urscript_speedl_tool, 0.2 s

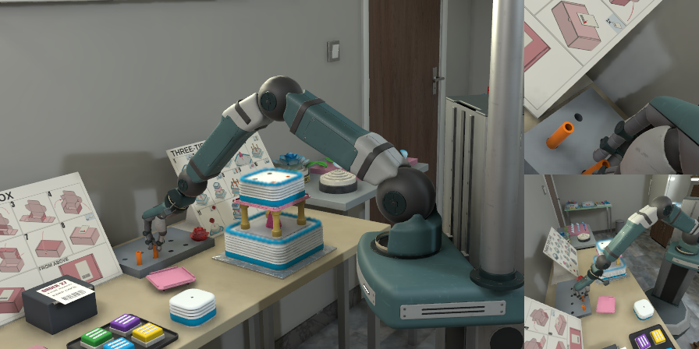R -317 591 1578, -11 99 8, -80 -14 58, 6, tips 15 35 126, 25 56 127, 6 57 126. Base. Camera 1413, -1 25 97, 100 5 0

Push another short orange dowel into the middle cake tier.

speedl(in_tool([0.000, 0.000, 0.000, 0.00, 0.00, 0.00]), a=5)
rq_move(255)
set_thumb([0.004, 0.027, -0.012])
set_index([-0.003, 0.010, -0.005])
set_middle([0.000, -0.001, -0.005])
set_base([0.000, 0.000, 0.00])
